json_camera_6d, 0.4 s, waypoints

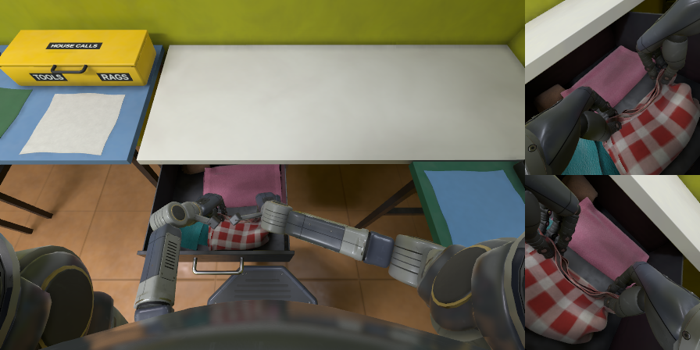R 1 137 809, -1 60 80, -14 -79 59, 0, tips 16 37 125, 21 53 126, 5 53 126, -13 48 122, -28 49 109. L -137 140 808, 23 58 78, -30 80 -51, 0, tips 17 -39 125, 22 -54 127, 3 -54 126, -11 -47 119, -27 -49 110. Base. Head 0 62. Camera 1444, 0 -47 -88
{"right": {"position": [0.001, 0.137, 0.809], "rotation": [-0.990, 0.106, -0.096, -0.142, -0.795, 0.590], "gripper": 0.000, "thumb": [0.016, 0.037, 0.125], "index": [0.021, 0.053, 0.126], "middle": [0.005, 0.053, 0.126], "ring": [-0.013, 0.048, 0.122], "little": [-0.028, 0.049, 0.109]}, "left": {"position": [-0.137, 0.140, 0.808], "rotation": [0.926, 0.113, -0.361, -0.299, 0.803, -0.515], "gripper": 0.000, "thumb": [0.017, -0.039, 0.125], "index": [0.022, -0.054, 0.127], "middle": [0.003, -0.054, 0.126], "ring": [-0.011, -0.047, 0.119], "little": [-0.027, -0.049, 0.110]}, "base": [0.000, 0.000, 0.000], "head": [-0.001, 1.083]}

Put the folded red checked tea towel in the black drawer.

{"right": {"position": [0.002, 0.133, 0.814], "rotation": [-0.990, 0.105, -0.097, -0.142, -0.789, 0.598], "gripper": 0.000, "thumb": [0.019, 0.075, 0.105], "index": [0.018, 0.029, 0.115], "middle": [0.005, 0.041, 0.120], "ring": [-0.012, 0.047, 0.122], "little": [-0.028, 0.049, 0.109]}, "left": {"position": [-0.137, 0.135, 0.814], "rotation": [0.926, 0.114, -0.360, -0.300, 0.803, -0.515], "gripper": 0.000, "thumb": [0.019, -0.075, 0.106], "index": [0.019, -0.030, 0.116], "middle": [0.004, -0.044, 0.120], "ring": [-0.011, -0.047, 0.119], "little": [-0.027, -0.049, 0.110]}, "base": [0.000, 0.000, 0.000], "head": [-0.001, 1.081]}
